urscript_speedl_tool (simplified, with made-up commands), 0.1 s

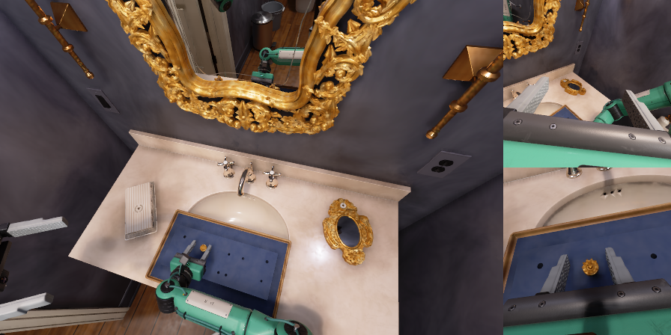R -260 891 182, 22 57 79, 96 1 -28, 54. L -337 353 59, 94 22 28, 31 -14 -94, 110. Camera 947, -7 86 50, 100 8 0

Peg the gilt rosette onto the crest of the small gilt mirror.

right: speedl(in_tool([-0.041, 0.005, 0.027, 0.00, 0.00, 0.00]), a=5)
right: rq_move(170)
left: speedl(in_tool([0.000, 0.000, 0.000, 0.00, 0.00, 0.00]), a=5)
left: rq_move(0)
